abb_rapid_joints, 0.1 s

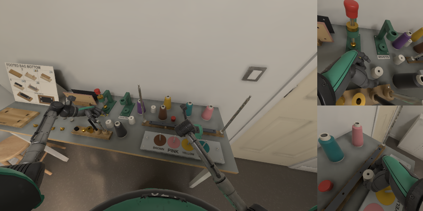R joints 6 11 -32 106 -26 -97 117, 443 -153 44, 39 15 -91, 16 -98 -10, 21, tips 15 20 124, 15 68 125, 7 44 67, -10 40 59, -21 40 54. L joints 19 35 10 62 73 -79 -5, 480 394 64, -17 -71 -68, -96 -3 28, 43, tips 15 -7 124, 16 -86 125, 6 -43 75, -10 -40 66, -21 -39 60. Torso joints 385. Base. Head 4 44. Camera 89 6 596, 71 5 -71, 7 -100 0
T_ROB_R: MoveAbsJ [5.9,10.8,-31.6,106.0,-26.3,-97.0,117.1], vmax, fine, tool0;
T_ROB_R: g_MoveTo 20.9;
T_ROB_R: Set_thumb [14.9,19.9,124.4];
T_ROB_R: Set_index [14.7,67.9,125.3];
T_ROB_R: Set_middle [6.7,43.8,66.9];
T_ROB_R: Set_ring [-9.6,40.3,58.9];
T_ROB_R: Set_little [-21.2,39.6,54.1];
T_ROB_L: MoveAbsJ [19.2,35.4,10.3,61.5,73.1,-79.1,-5.4], vmax, fine, tool0;
T_ROB_L: g_MoveTo 42.7;
T_ROB_L: Set_thumb [15.4,-7.0,124.3];
T_ROB_L: Set_index [15.5,-86.0,125.2];
T_ROB_L: Set_middle [6.2,-43.4,74.7];
T_ROB_L: Set_ring [-9.9,-40.2,66.1];
T_ROB_L: Set_little [-20.9,-39.4,59.9];
Set_torso [384.7];
Set_base [0.0,0.0,0.0];
Set_head [4.0,44.0];

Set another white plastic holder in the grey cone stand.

T_ROB_R: MoveAbsJ [5.8,14.0,-30.5,112.0,-23.2,-98.5,114.0], vmax, fine, tool0;
T_ROB_R: g_MoveTo 5.9;
T_ROB_R: Set_thumb [16.1,38.8,120.4];
T_ROB_R: Set_index [17.8,51.0,121.0];
T_ROB_R: Set_middle [6.7,43.8,63.9];
T_ROB_R: Set_ring [-9.7,41.1,57.3];
T_ROB_R: Set_little [-21.2,40.6,52.1];
T_ROB_L: MoveAbsJ [19.0,35.5,10.3,61.9,73.1,-79.2,-5.2], vmax, fine, tool0;
T_ROB_L: g_MoveTo 42.5;
T_ROB_L: Set_thumb [15.4,-6.9,124.3];
T_ROB_L: Set_index [15.5,-86.2,125.2];
T_ROB_L: Set_middle [6.5,-43.4,74.7];
T_ROB_L: Set_ring [-9.8,-40.5,66.1];
T_ROB_L: Set_little [-20.6,-39.4,60.1];
Set_base [-0.1,0.0,0.0];
